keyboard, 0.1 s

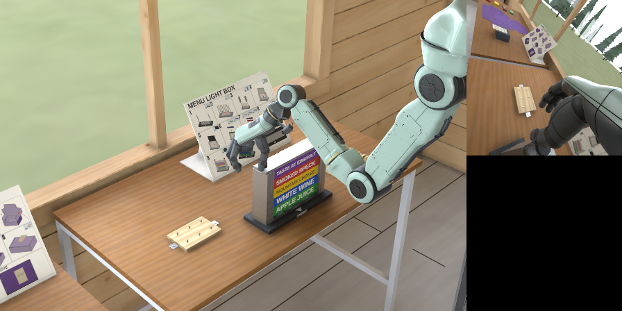R 43 1102 1753, 0 100 0, -100 0 3, 49, tips 22 21 149, 31 89 150, 8 89 150, -13 48 80. Base. Camera 1344, 0 52 85, 100 1 0

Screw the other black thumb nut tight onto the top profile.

> a4 w7 x4 thumb 0 1 0
